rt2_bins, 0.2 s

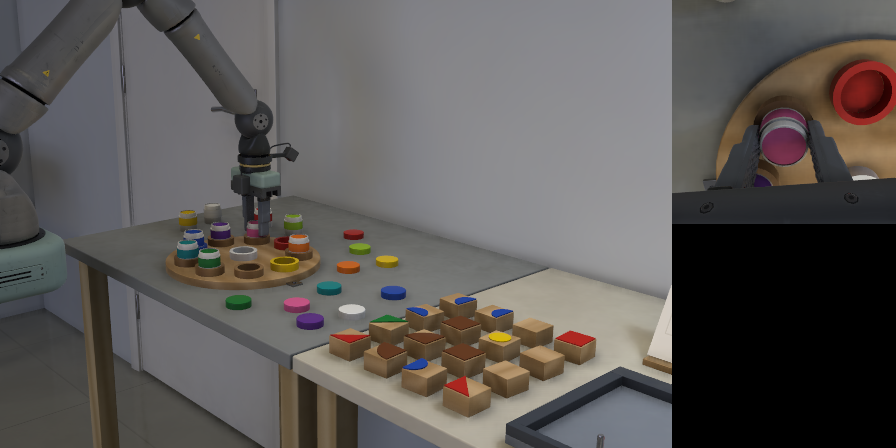R 532 -100 46, 0 0 -100, 0 -100 0, 39. Camera -478 -1511 522, 63 73 -26, 75 -66 0

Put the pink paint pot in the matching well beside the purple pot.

0 128 128 128 128 128 128 121
